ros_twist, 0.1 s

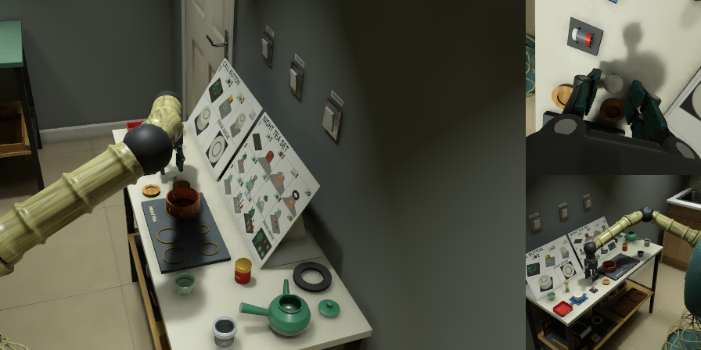R 810 172 54, 1 0 -100, 98 -20 1, 50. Base. Camera 125 -1215 1099, 51 65 -57, 82 -57 7

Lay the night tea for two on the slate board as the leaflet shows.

twist: {linear: {x: -0.003, y: -0.003, z: -0.072}, angular: {x: 0.00, y: 0.00, z: 0.00}}
gripper: {position: 0.050}
cmd_vel: {linear: {x: 0.000, y: 0.000}, angular: {z: 0.00}}
